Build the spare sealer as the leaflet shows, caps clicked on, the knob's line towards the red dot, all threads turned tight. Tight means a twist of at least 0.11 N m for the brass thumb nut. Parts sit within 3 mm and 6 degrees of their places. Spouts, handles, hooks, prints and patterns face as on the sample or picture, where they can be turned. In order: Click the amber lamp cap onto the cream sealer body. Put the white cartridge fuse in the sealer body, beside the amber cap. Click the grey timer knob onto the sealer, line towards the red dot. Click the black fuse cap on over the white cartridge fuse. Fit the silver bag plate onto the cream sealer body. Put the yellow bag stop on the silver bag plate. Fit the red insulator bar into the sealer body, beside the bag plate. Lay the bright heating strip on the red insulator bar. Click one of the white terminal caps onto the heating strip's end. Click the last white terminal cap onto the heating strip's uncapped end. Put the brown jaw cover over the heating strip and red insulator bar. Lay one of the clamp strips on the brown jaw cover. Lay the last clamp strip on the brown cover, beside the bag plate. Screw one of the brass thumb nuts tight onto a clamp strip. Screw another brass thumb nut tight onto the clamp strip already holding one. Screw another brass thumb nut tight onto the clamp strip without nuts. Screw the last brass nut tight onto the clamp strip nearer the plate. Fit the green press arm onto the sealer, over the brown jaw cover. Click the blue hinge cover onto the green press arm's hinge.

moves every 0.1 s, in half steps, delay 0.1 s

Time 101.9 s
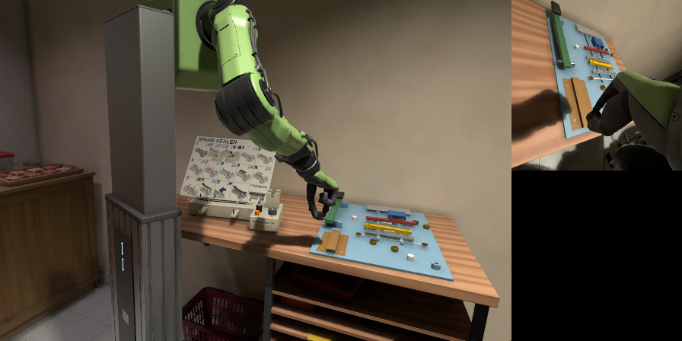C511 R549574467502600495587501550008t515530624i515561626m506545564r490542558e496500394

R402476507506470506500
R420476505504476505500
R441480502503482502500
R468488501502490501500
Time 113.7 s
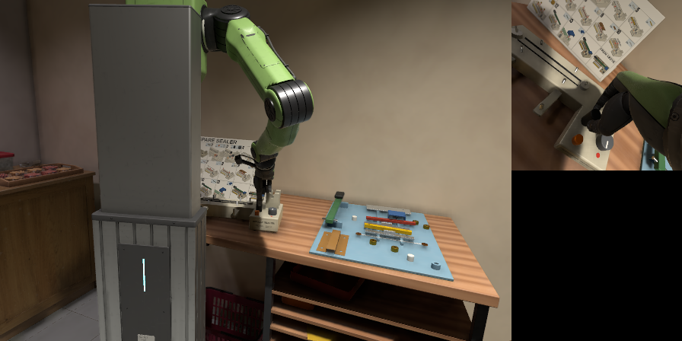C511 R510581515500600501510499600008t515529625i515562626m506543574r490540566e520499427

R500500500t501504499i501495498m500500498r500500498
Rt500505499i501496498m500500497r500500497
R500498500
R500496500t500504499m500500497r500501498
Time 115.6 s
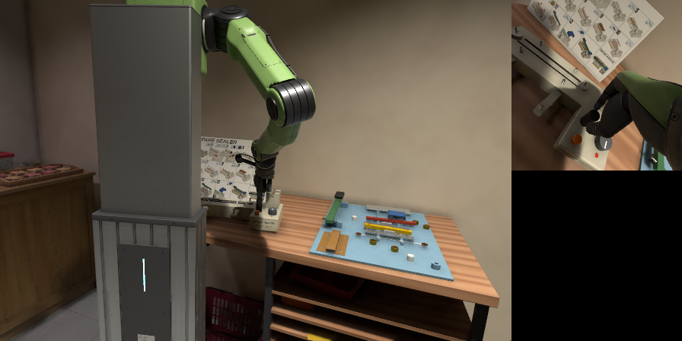C511 R510580515500600500510500600016t515525625i515569626m506544572r490540565e521498427

Rm500500502
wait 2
R500490500500500500500
R502478501499500502500
R502470501496500502500
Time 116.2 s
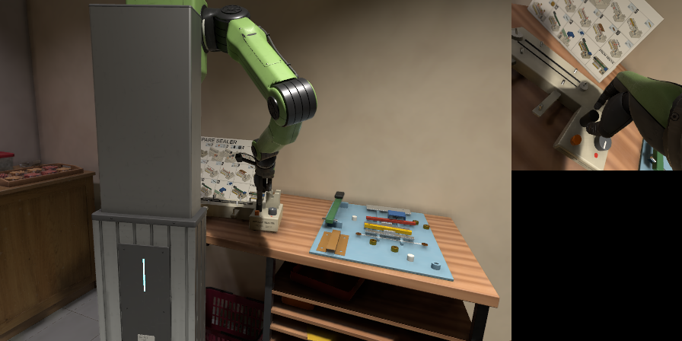C511 R510579515500600500510500600016t515525625i515569626m506544574r490540566e522498427

R502470501
R500480500
hold
R498500499500500500500
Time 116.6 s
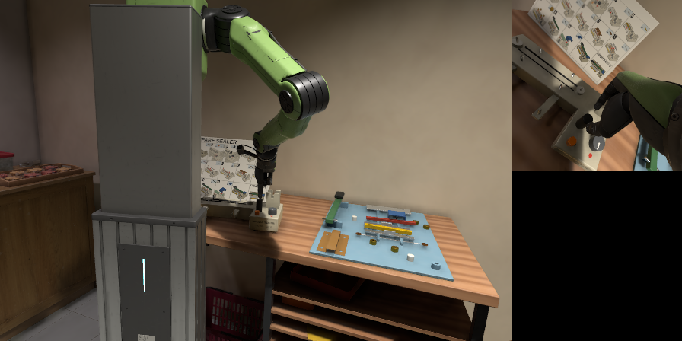C511 R511574515499600498509502600016t515525625i515569626m506544574r490540566e528494428

hold
R500500500
Rt500496501i500505501
Rt500485502i499517502
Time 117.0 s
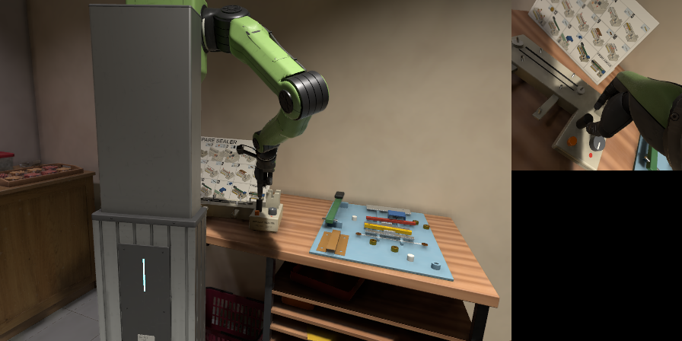C511 R510574515499600498509502600017t515525625i515569626m506544574r490540566e528494428

Rt500473500i500529499
Rt500469497i500529496
Rt500477497i501519496
hold
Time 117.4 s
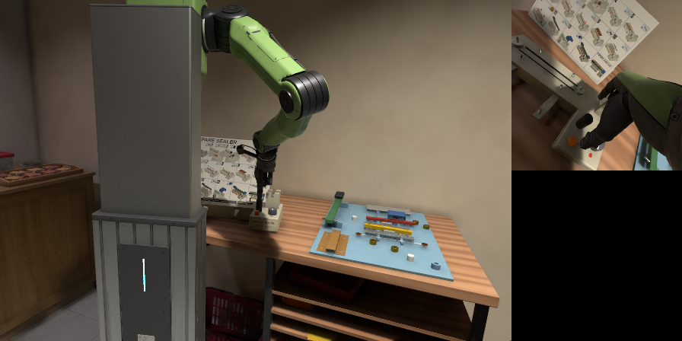C511 R510574515498600498509502600061t515496625i515600625m506544574r490540566e528494428

hold
Ri500501500
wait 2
R510482514497508498500t500509501i500496501
R523460530493516496500t500510502i500488502
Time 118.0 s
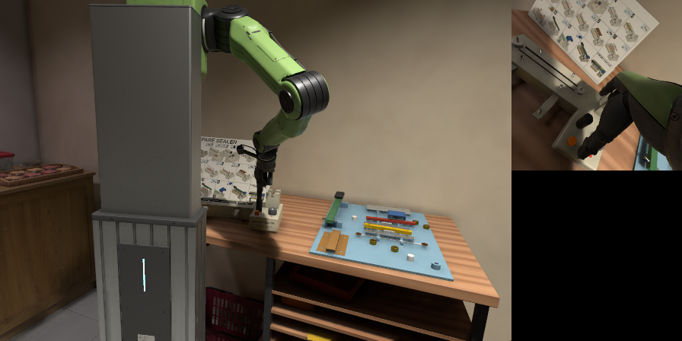C511 R510574515498600498509502600072t515488623i515606624m506544574r490540566e528494428

R541440546489526491500t500509501i500490501
R558434550490536486500i500499499
R574434548492544480500
R585442539494548477500t500502500i500502499
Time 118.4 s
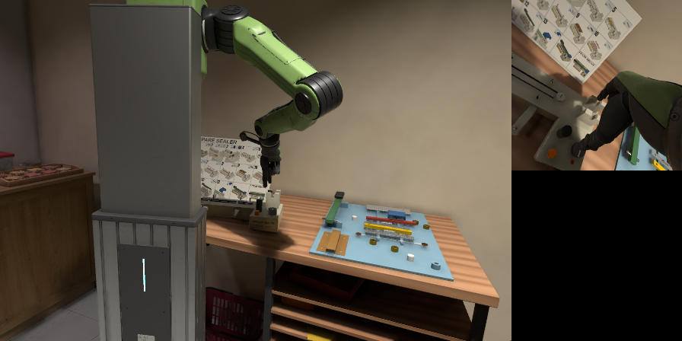C511 R519564523503600491527507596055t515499624i515594626m506544574r490540566e540493438

R595454534496550473500t500501500i500498500
R603466529499550473500t501500500
R608472528500550474500t500499500
R611476525500550474500
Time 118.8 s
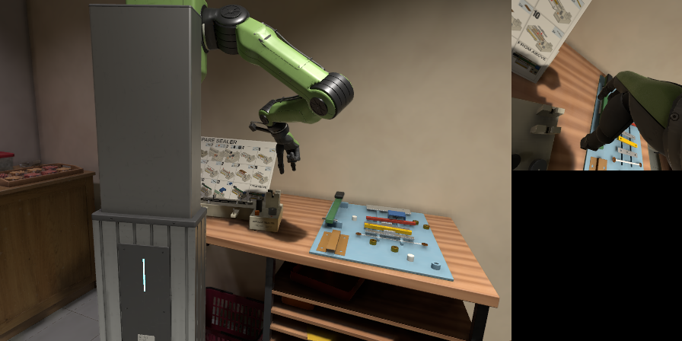C511 R538554529516598485559503581054t515500624i515595625m506544574r490540566e549493451

R612474523502550475500
R610470522505550474500
R610464522505550474500
R609460519506550476500
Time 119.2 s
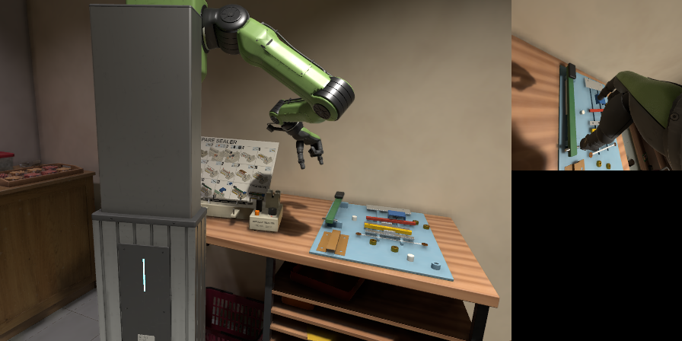C511 R560549534526594479583489555055t515499624i515594625m506544574r490540566e553494461

R606456517508548477500
R605452514507548478500
R607450513508548481500
R607452508508548484500
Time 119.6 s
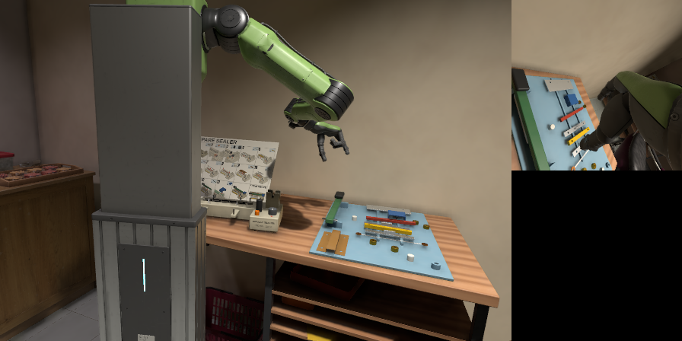C511 R582540538533591473594473522055t515499624i515594625m506544574r490540566e555495472

R608454504509546487500
R608454499509544489500
R608454497510542492500
R608454492513542494500
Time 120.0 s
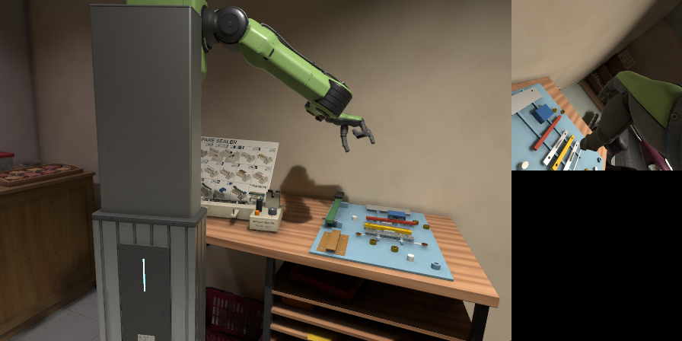C511 R604530539531589468592463488055t515499624i515594625m506544574r490540566e558493483

R608452489517540497500
R603448486520538499500
R596448482523532498500
R586450478523528498500
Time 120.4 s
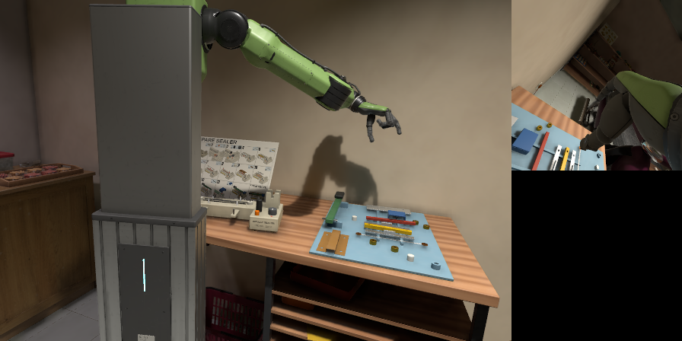C511 R626520537524592470583465458055t515499624i515594625m506544574r490540566e561487495

R570460477522522500500
R551470481517518499500
R527484489510510499500
hold
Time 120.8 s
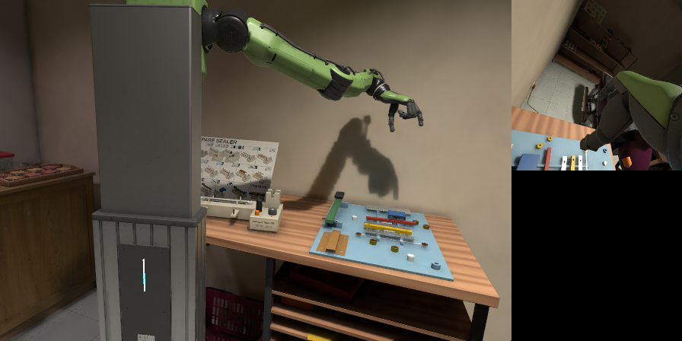C511 R640512533519596480574473439055t515499624i515594625m506544574r490540566e563479501

hold
hold
R500502500
R500508500e500508500
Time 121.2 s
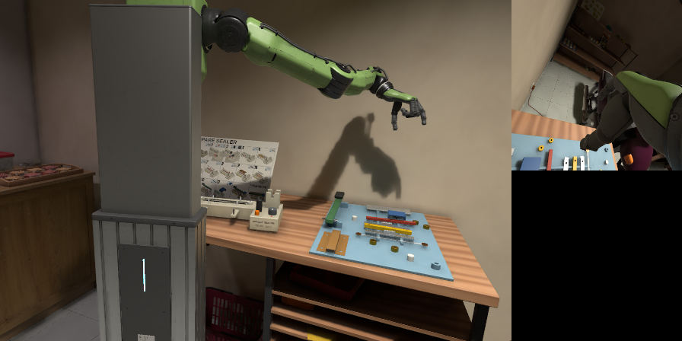C511 R641511532519596482573474437055t515499624i515594625m506544574r490540566e563479502

R499516502e500516500
R499526502e500526500
R499534502e500534500
R500542500e500542500
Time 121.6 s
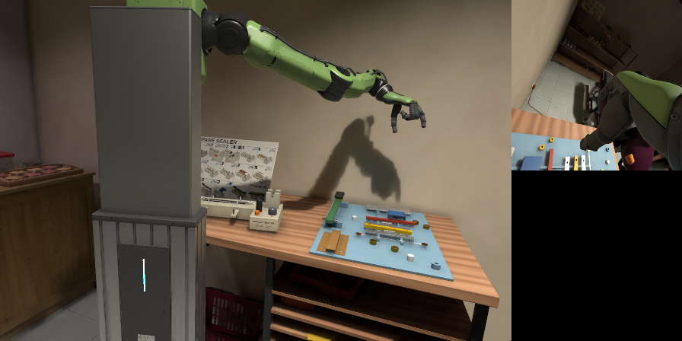C511 R641514532519596482573473437055t515499624i515594625m506544574r490540566e563481502

R500548500e500546500
R500554500e498548499
R500552500e497546501
R500546500e500544500
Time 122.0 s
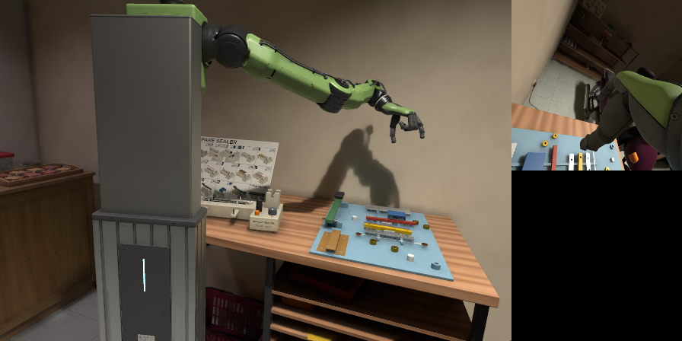C511 R642524532519596482573473437055t515499624i515594625m506544574r490540566e563491502

R499542502e500544500
R497542501e500544500
R500542500e500542500
R500540500e500542500
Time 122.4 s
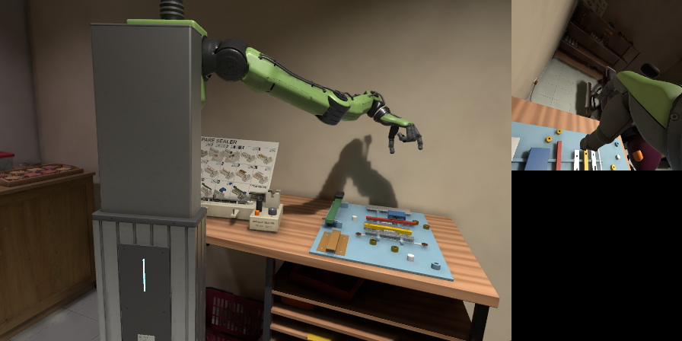C511 R641534532519596482573473437055t515499624i515594625m506544574r490540566e563500502

R500542500e500544500
R500544500e500546500
R500548500e500546500
R499544502e500544500
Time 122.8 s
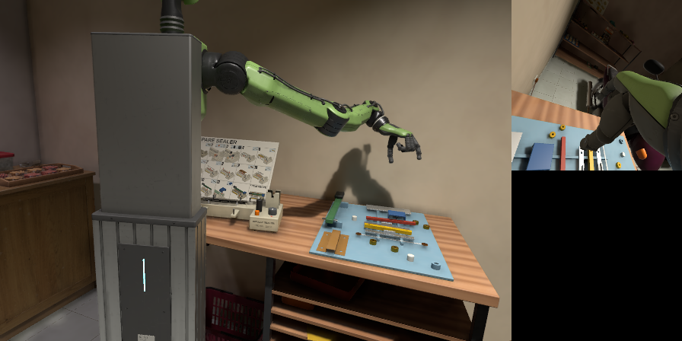C511 R642543532519596482573473437055t515499624i515594625m506544574r490540566e563509502

R499544502e500544500
R500542500e500544500
R500544500e500544500
R500542500e500542500
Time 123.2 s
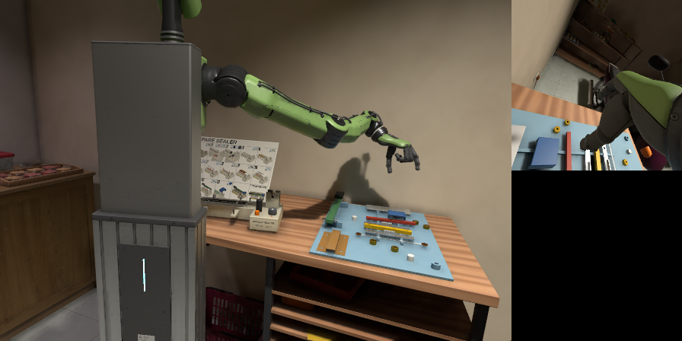C511 R641552532519596482573473437055t515499624i515594625m506544574r490540566e563519502

R499542502e500542500
R500540500e500542500
R500544500e500544500
R500544500e500544500
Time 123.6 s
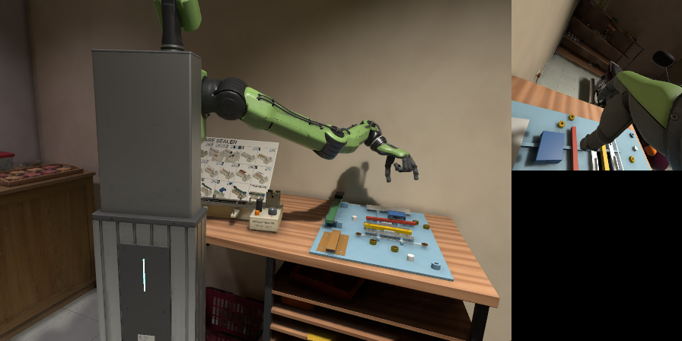C511 R641561532519596482573473437055t515499624i515594625m506544574r490540566e563528502

R499542502e500544500
R499544502e500544500
R500544500e500544500
R500544500e500544500
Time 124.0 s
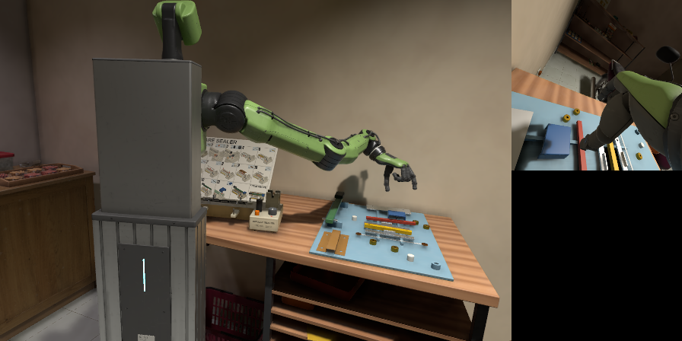C511 R641570532519596482573473437055t515499624i515594625m506544574r490540566e563537502

R500542500e500544500
R500540500e500544500
R500536500e500542500
R499528502e503536499
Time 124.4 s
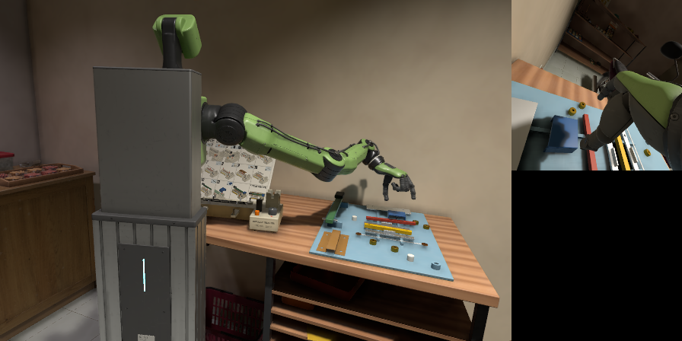C511 R642579532519596482573473437055t515499624i515594625m506544574r490540566e563546502

R499520502e500524500
R500510500e500512500
hold
hold
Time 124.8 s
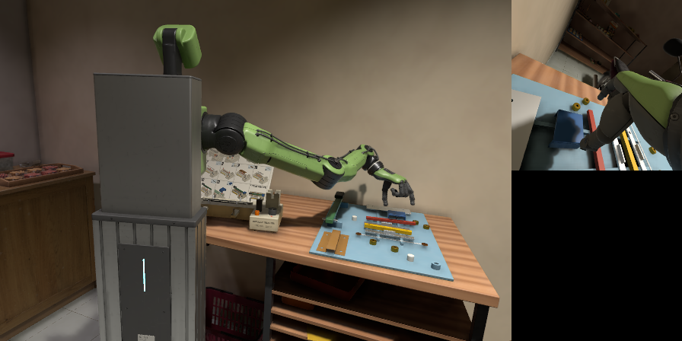C511 R642584532519596482573473437055t515499624i515594625m506544574r490540566e563551502

hold
hold
R504520508500494500500
R507536514502490501500
R507550514502490501500
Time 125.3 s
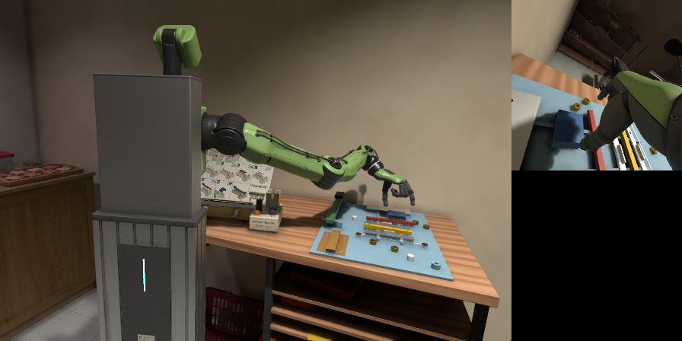C511 R642585533520596482574473438055t515499624i515594625m506544574r490540566e563552502

R505550511502492501500
R502542504
R502530501503498499500
R500516500
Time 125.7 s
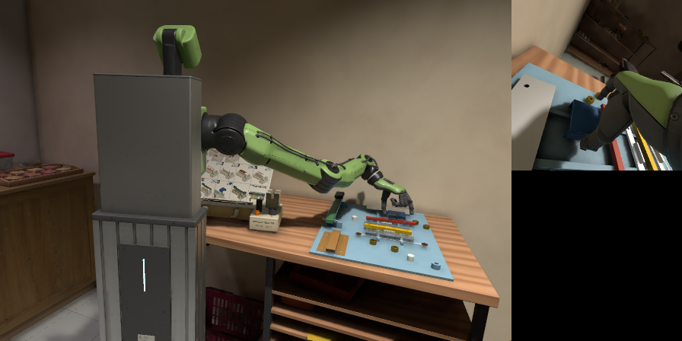C511 R643594535520597485578475442055t515499624i515594625m506544574r490540566e562555503

R500506500500500500500
Rt500501500
hold
hold
R507502497500498500500
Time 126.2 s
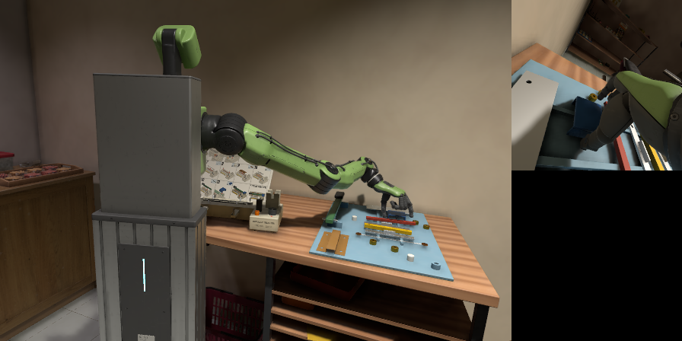C511 R643596535520597485578476442055t515499624i515594625m506544574r490540566e561556503

R515502495500496500500
R519502493500494500500
R522502493500494500500
R522502493500494500500
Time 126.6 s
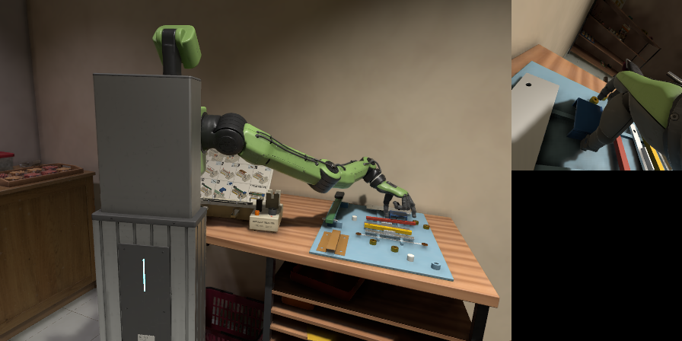C511 R646596534519597486580476445056t514498624i515594625m506544574r490540566e562555504

R519502493501494498500
R511500495t501502501
R504498498
hold
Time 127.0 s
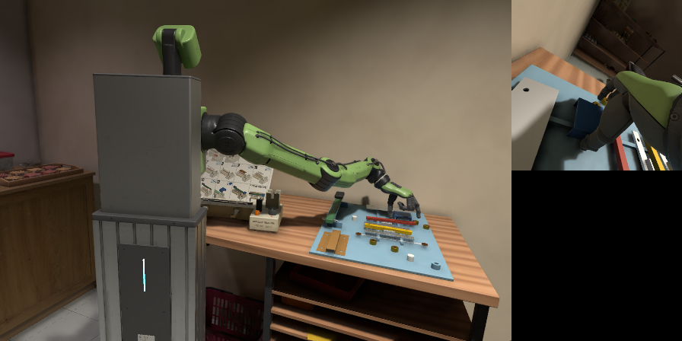C511 R649596533520597487581476447055t515499624i515594625m506544574r490540566e562554504

R498498499
hold
R498500499500500500500t500500499
R498496499t500501499i500496499
R500478500498500499500t500505497i500488488
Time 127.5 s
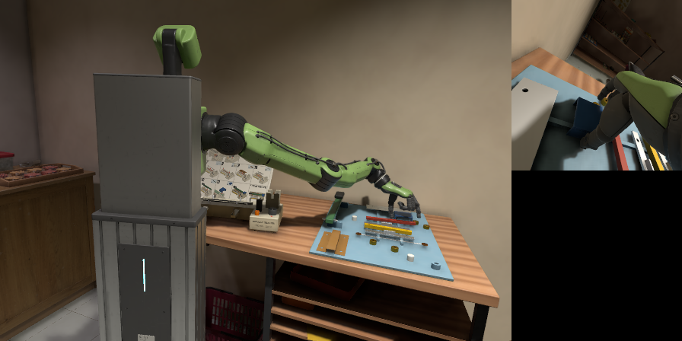C511 R649596533520597487581476447053t515500625i515594625m506544574r490540566e562554504

R506456502498496496500t500510491
R527444506497484486500t500507493i500496492
R548446510495470475500t500503498i500501501
R558458514494460470500t500501500i500497498m500500499r500500498
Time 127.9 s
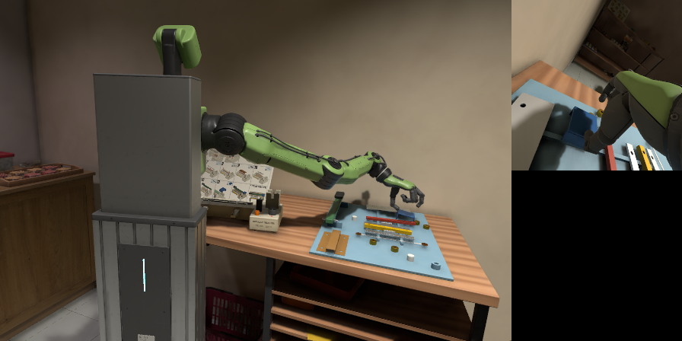C511 R653588534527595487583470454039t515509617i515583614m506544574r490540566e563552502

R556470517493456467500t500500498i500498498m500500501r500499500
R548482517495454468500t500502496i499500500m500500501r500500501
R541492517495452471500t500503498i500500501m500500499r500500499
R533498515495450475500m500500497r500501498
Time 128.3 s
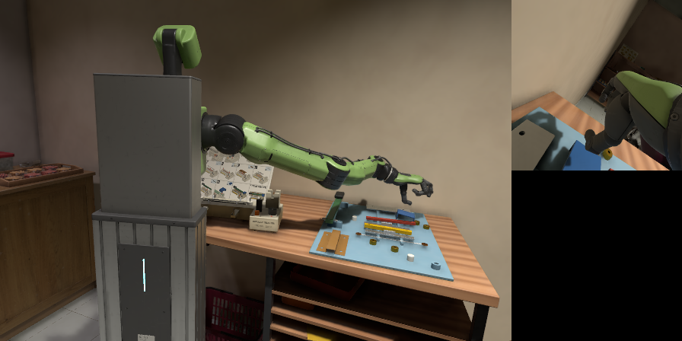C511 R665582537551586495584449482037t515510615i515582614m506544575r490540566e565549493

R524500514494448480500r500500497
R515500517495446485500m500500497r500500497
R505496518494444491500i500499499r500500498
R494494520492444497500t500500499m500500498
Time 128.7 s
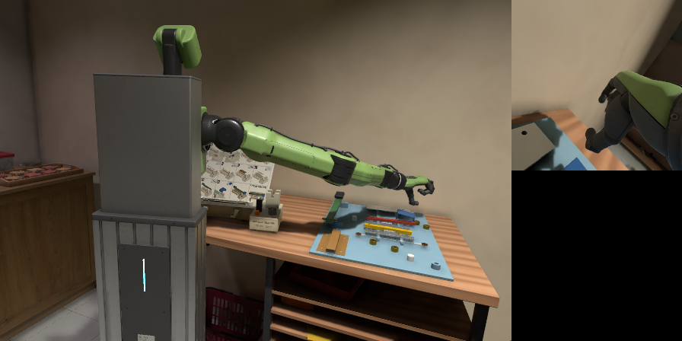C511 R670581541560579513577438516034t515513616i515580614m506544571r490540562e567545484

R485490523489446502500t500499496i500502498m500500504r500500504
R478486526488446507500t500500499i500500499m500500503r500500503
R471482526487446508500t500499498i500502500m500500504r500500503
R465480525483448511500
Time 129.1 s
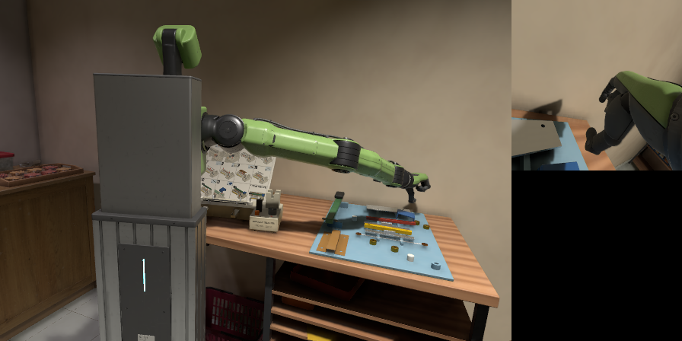C511 R667579547551581529566442549035t515512613i515581613m506544573r490540565e569534480

R456478524481448514500
R448478521479450517500t500500499
R442480515476452518500
R438482510475452520500
